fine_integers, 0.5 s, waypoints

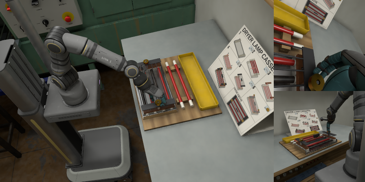R 486 -161 100, -2 2 -100, 82 -57 -3, 35, tips 13 15 105, 20 63 105, 5 63 106. Base. Camera 460 -816 1009, -6 63 -78, 99 -8 -13
48650,-16060,10021,-27625,-14373,78,3525,1286,1516,10504,2028,6276,10548,498,6327,10564,0,0,0

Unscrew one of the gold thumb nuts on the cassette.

48893,-16345,10007,-31281,2757,24,3506,1329,1485,10504,2026,6338,10549,493,6278,10555,14,-13,2
